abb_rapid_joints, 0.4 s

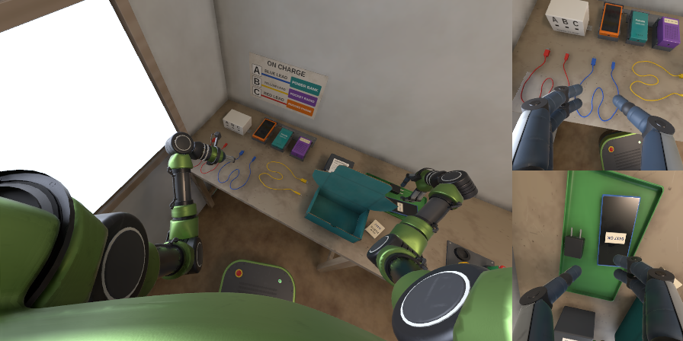R joints 42 25 75 29 -68 136, 563 -578 101, 5 1 -100, -100 2 -5, 45, tips 0 -32 146, 12 31 147, -12 31 147. L joints 16 3 115 53 -104 67, 553 222 198, 56 -15 -82, -26 -97 0, 43, tips 0 31 145, 12 -30 147, -12 -30 147. Torso joints 684. Base. Camera 101 10 874, 51 9 -86, 17 -99 0
T_ROB_R: MoveAbsJ [41.9,25.0,74.7,29.4,-67.8,136.0], vmax, fine, tool0;
T_ROB_R: g_MoveTo 45.5;
T_ROB_R: Set_thumb [0.0,-31.9,145.5];
T_ROB_R: Set_index [11.5,30.6,147.0];
T_ROB_R: Set_middle [-11.5,30.7,146.9];
T_ROB_L: MoveAbsJ [15.8,3.3,114.8,53.5,-104.4,67.1], vmax, fine, tool0;
T_ROB_L: g_MoveTo 43.0;
T_ROB_L: Set_thumb [0.0,30.6,145.4];
T_ROB_L: Set_index [11.5,-29.5,146.8];
T_ROB_L: Set_middle [-11.5,-29.5,146.8];
Set_torso [683.5];
Set_base [0.0,0.0,0.0];

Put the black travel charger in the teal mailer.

T_ROB_R: MoveAbsJ [36.4,34.0,54.6,15.9,-51.1,155.0], vmax, fine, tool0;
T_ROB_R: g_MoveTo 45.6;
T_ROB_R: Set_thumb [0.0,-32.0,145.5];
T_ROB_R: Set_index [11.5,30.6,146.9];
T_ROB_R: Set_middle [-11.5,31.0,146.9];
T_ROB_L: MoveAbsJ [15.8,3.2,115.0,53.5,-104.5,67.1], vmax, fine, tool0;
T_ROB_L: g_MoveTo 43.3;
T_ROB_L: Set_thumb [0.0,30.9,145.4];
T_ROB_L: Set_index [11.5,-29.9,146.9];
T_ROB_L: Set_middle [-11.5,-29.9,146.9];
Set_base [0.1,0.0,0.0];
